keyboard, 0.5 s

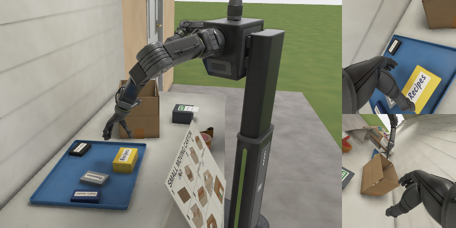R 4 392 1859, -32 93 -20, -46 -33 -82, 70, tips 13 -2 104, 17 80 105, 4 81 105, -10 82 102, -23 82 89. L -213 614 1167, 19 96 -22, 89 -27 -36, 81, tips 12 16 100, 18 -95 101, 3 -95 102, -11 -95 100, -23 -92 83. Base. Camera 746, 1 40 92, 100 -1 0

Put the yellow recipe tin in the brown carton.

L> d15 f27 s13 i8 q12 j4
